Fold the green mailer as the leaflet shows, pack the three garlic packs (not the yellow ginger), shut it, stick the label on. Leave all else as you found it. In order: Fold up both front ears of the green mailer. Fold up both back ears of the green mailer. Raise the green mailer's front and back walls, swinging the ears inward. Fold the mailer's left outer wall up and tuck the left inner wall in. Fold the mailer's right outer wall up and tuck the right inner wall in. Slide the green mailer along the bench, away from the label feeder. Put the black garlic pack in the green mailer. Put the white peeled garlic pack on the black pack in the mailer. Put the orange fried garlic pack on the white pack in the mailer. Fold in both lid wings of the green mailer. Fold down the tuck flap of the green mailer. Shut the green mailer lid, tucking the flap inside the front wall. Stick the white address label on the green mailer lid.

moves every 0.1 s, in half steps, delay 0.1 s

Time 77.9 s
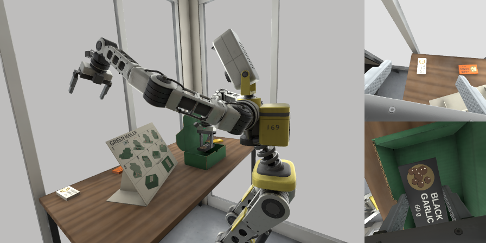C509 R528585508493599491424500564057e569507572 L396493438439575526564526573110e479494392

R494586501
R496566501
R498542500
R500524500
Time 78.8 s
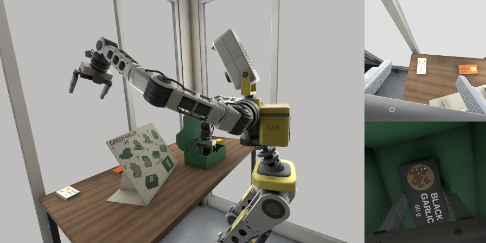C509 R527603508492599491424500564057e563519571 L396493438439575526564527573110e479494392

hold
hold
hold
R500490500 L502504498
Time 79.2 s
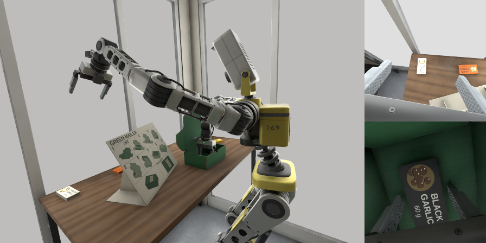C509 R527604508492599491424500565074e563520570 L396493438439575526564526573110e479494392

R500474500 L500512492502496500500
R502448500e511462502 L499528478504492497497
R504418497 L501546463503488495500
R504396497 L500562451505482493496
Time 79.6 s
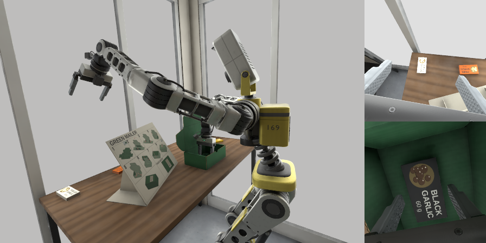C509 R527598508492599491424500564074e564516571 L396496436439575525562525575108e479496389

R508388500498500500500 L500572443506478491500
R513382505496498501497 L502578438506478491497
R519378512495496503500 L504578438507478493500
R524376516495494503500e573456509 L502578438507478493497
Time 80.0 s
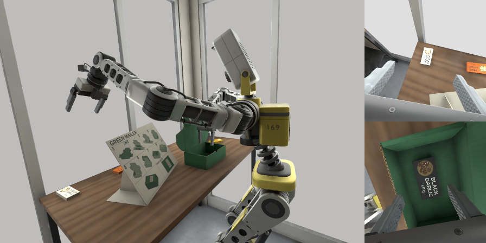C509 R528574508491599489423500564074e572504572 L396511424440578519551519584101e480504377

R524374518495494503500e573460505 L502578438506478491500
R522374516493494504500e566470503 L502580438506476491497
R524374518493494504500e557476500 L502580438506476491500
R517382525493494504496 L504578438507478493497
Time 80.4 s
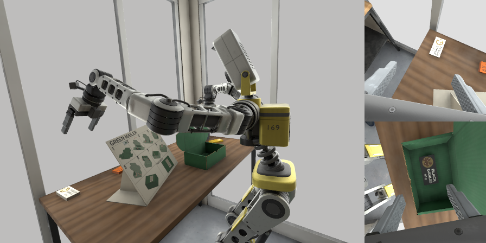C509 R533547511488598484421500561071e588496574 L397528411442581513537512592095e484512368

R506398538495494503500 L504578438507478493500
R489420557495494503500 L502580438506478491497
R473444579493494504500 L502580438504478491500
R459466598493496504497 L502574442505478493497
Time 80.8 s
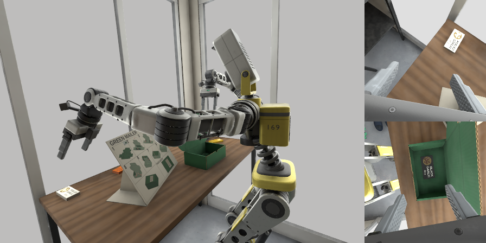C509 R535525519486597479418500557067e596494574 L397545397446584507521505598089e489518361

R449480609493496506500e501516506 L502566449505480493500
R444486614495494505500 L502552459505484495500
R442486616495494505500 L501534473504490497500
R442488614495496505496 L501518485502494498500
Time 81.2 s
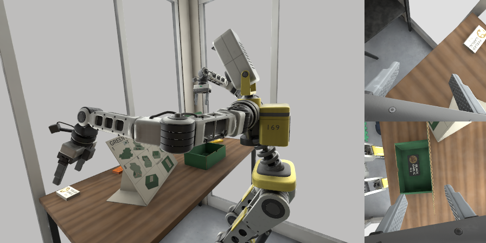C509 R525519542484595473416501554064e596498576 L398559386449586503507501600086e492522357

R445490611495496505500
R454492593497496505500
R466494564498498502500 L500500500
R481496535500498502500
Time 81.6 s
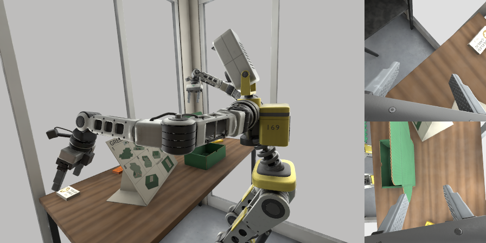C509 R514516565482593468414501550060e588499575 L398562384450587502504500600086e492522357

R491500514
hold
hold
hold
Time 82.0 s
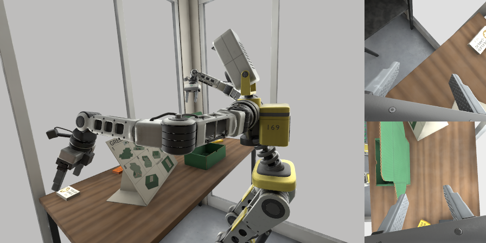C509 R512516569481593467413500549060e585499574 L398562384450587502504500600086e492522357

hold
hold
L502500500
hold
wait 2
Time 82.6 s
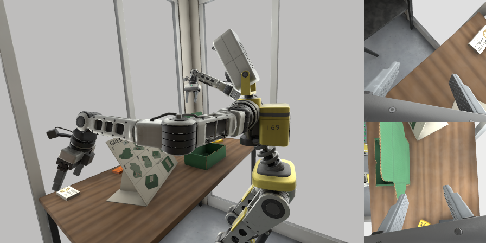C509 R512516569481593468413500550060e585499574 L398562384450587502504500600086e492522357

B498500502
B493500510
B487500521
L501498496 B481499532
R499498496 L501498496 B474499542
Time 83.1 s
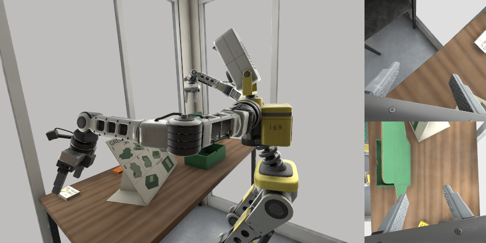C509 R511516566482593467412500547060e583499573 L402562378450587500501500600086e497522353

L502498498 B468499551
L504500497 B463498559
L502500498 B459497566
R500500500 L502500500 B456497572
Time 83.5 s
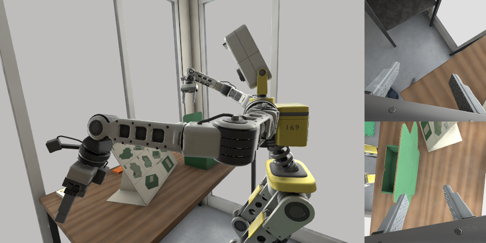C509 R506516545488593464405500531060e575499563 L432562340451587492484500599086e535522330

B454497576
L502500498 B452497579
B451496580
B452496579
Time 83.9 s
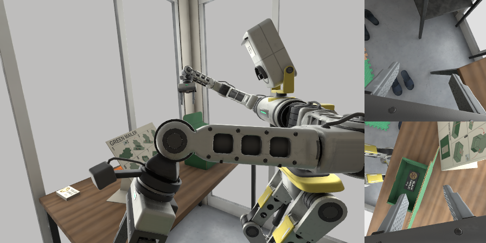C509 R505516520496593463401500511060e570498554 L474562305453587482465500593086e571522317

B453496577
B456497573
B459498568
B463498562
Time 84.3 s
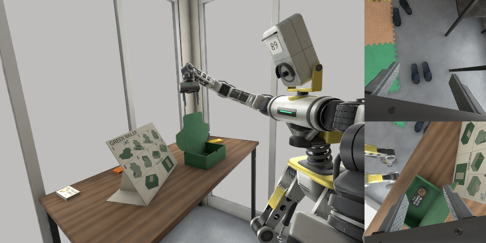C509 R510516492504593463401500488060e565498540 L529562276458587472444500583086e621522310

B467498554
L498500502 B472499545
R498502502 L496500503 B478499535
B485500524
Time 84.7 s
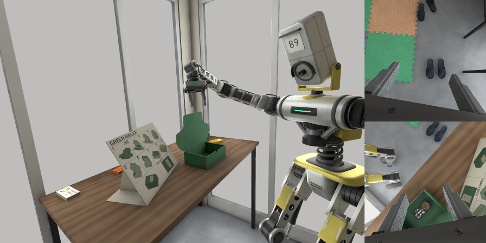C509 R518516473510593464404500472060e564498529 L573561263464587466431500572086e658522312

R498502502 L496500501 B492500513
R498502502 L494500501 B500500505
R498500502 B508500502
B517500504
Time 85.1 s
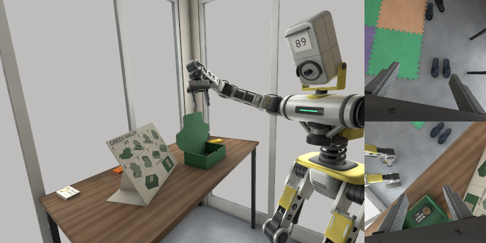C509 R520516468512593465406500467060e564499526 L585561261465587464427500569086e668522314

B527500507
B536500510
B544501512
B551501514
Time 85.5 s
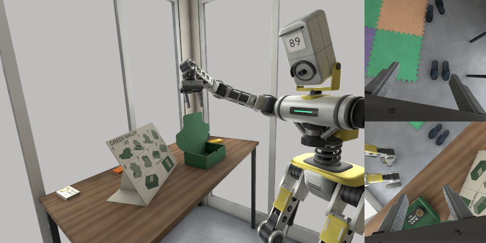C509 R510516463513593465406500465060e552499521 L578561256466587463426500567086e660522310

B557501515
B562501517
B566501518
B568501519
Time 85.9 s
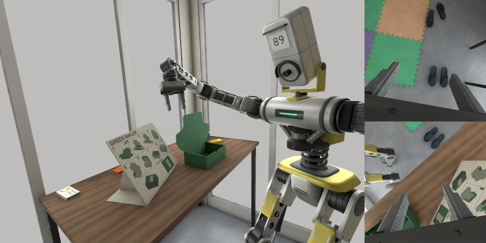C509 R486516448514593465408500461060e526499508 L564561244468587462423500564086e643522302

B569501519
B569501519
B568501518
B565501518
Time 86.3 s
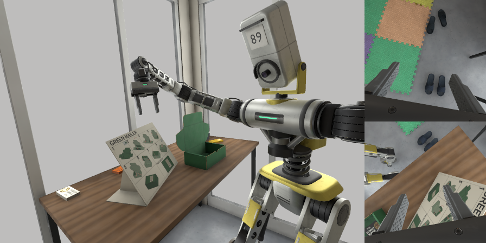C509 R458516427516593466410500456060e495499490 L548561229470587460420500560086e623522292

B561501517
B556501515
B549501513
B542501511
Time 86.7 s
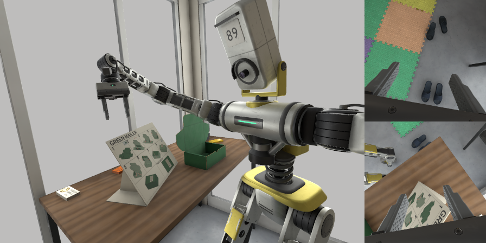C509 R434516408518593467413500451060e468499473 L533562215472587458417500555086e606522281

B533500509
B525500507
B515500505
B506500502
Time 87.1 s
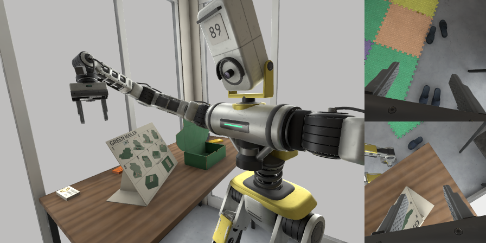C509 R421516397519593468414500449060e452499462 L526562206474587458415500553086e596522274

B501500497
B500500490
B500500484
B501500477
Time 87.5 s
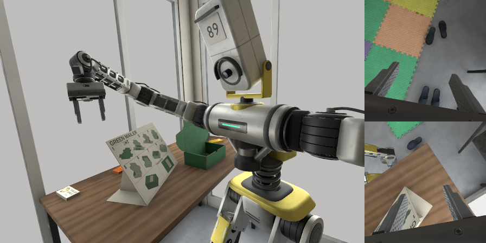C509 R420516397519593468414500450060e452499462 L523561206473587458416500554086e594522273

R500500502 L498500500 B502500471
B502500464
B502500458
B502500453
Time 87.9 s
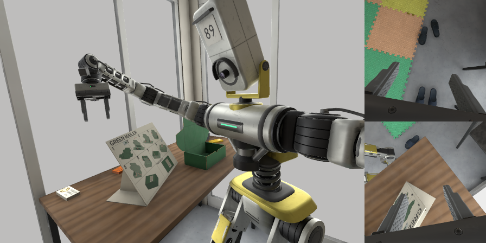C509 R419516408516593466410500457060e457499471 L506562209470587460420500561086e582522270

R500500502 L498500500 B503500447
L498500500500502500500 B503500442
B503500437
B503500433
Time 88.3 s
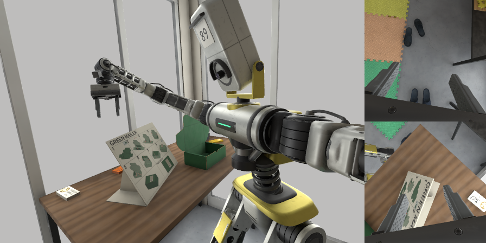C509 R422516430510593464404500472060e469499485 L475562219464587466431500573086e561522267

R500500500500502500500 B503500429
L498500502 B503499425
R500500502 B503499422
B503500420
